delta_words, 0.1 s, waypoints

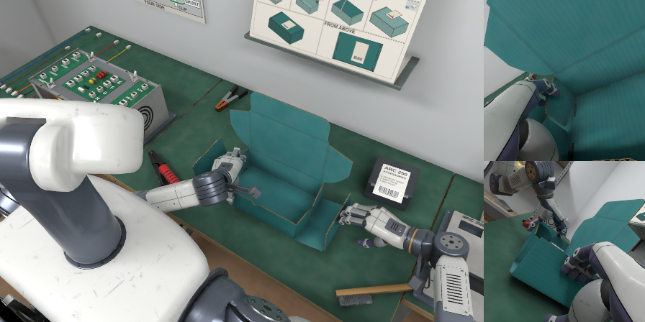R 240 851 466, -50 79 37, -63 -62 47, 60, tips 15 10 124, 21 85 125, 4 84 125, -12 85 122, -26 84 111. L -57 856 641, 6 97 24, -24 24 -94, 96, tips 15 18 118, 21 -115 118, 3 -126 113, -13 -115 117, -28 -112 97. Base. Camera 913, -4 77 64, 100 5 0

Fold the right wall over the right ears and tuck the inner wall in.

R left 35 down 20 away 26 tipaway 4 tipleft 5t500500500i500500500r500500500l499504499 L down 7 tipnear 2 tipleft 1 close 1t501501500i500500500m501506504r500500500l500500499 B500499500
